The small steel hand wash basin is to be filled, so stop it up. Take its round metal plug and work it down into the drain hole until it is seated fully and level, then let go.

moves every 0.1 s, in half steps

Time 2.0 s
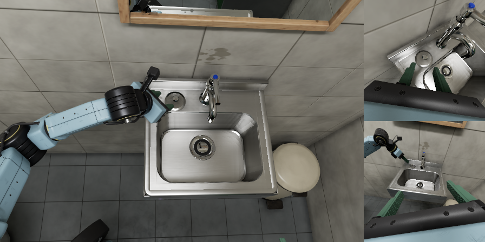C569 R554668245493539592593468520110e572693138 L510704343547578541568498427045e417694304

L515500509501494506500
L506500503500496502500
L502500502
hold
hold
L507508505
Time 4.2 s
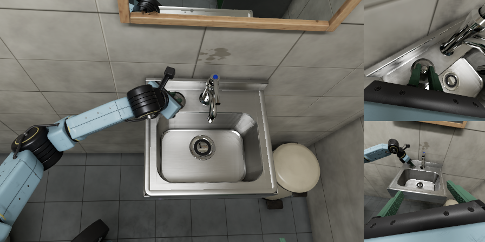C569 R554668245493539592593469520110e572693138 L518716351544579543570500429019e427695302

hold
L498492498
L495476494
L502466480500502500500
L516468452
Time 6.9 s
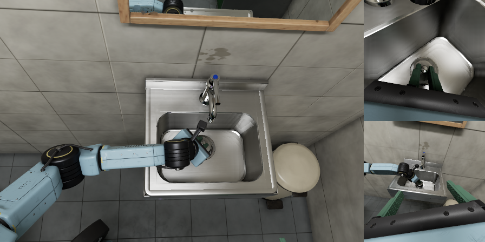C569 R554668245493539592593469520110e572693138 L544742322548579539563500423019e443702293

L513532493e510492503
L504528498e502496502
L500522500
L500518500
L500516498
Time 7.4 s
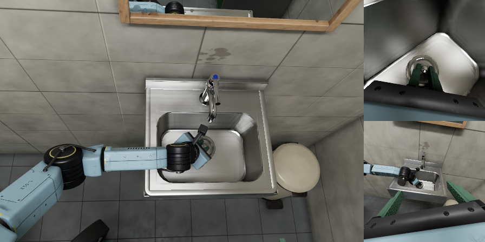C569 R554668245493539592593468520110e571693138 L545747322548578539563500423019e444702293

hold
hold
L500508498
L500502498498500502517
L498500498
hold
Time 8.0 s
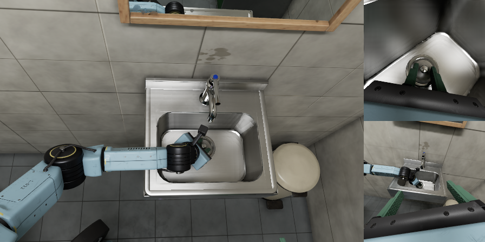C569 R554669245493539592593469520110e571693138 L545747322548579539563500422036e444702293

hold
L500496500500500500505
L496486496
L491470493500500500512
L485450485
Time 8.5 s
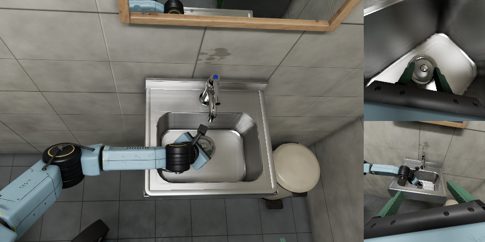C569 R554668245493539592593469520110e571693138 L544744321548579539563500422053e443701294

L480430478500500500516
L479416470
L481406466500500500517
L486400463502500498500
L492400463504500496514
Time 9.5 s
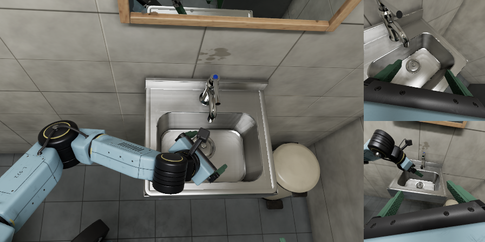C569 R554668245493539592593469520110e572693138 L539696303554572544563500422110e445686304

L503464488502500498500e511468511
L501484494e505482508
Le500492504
hold
hold
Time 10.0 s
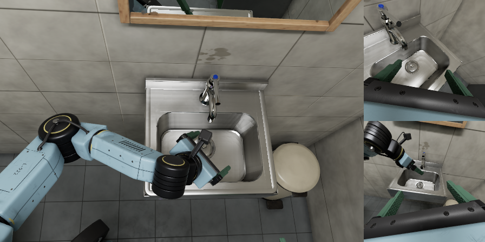C569 R554668245493539592593469520110e572693138 L540691301555571544563500422110e447681306

L500500500
hold
hold
hold
hold
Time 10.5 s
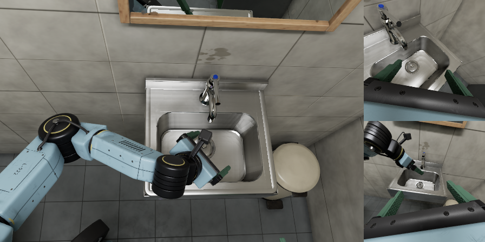C569 R554668245493539592593469520110e572693138 L540691302555571544563500422110e447681306

done
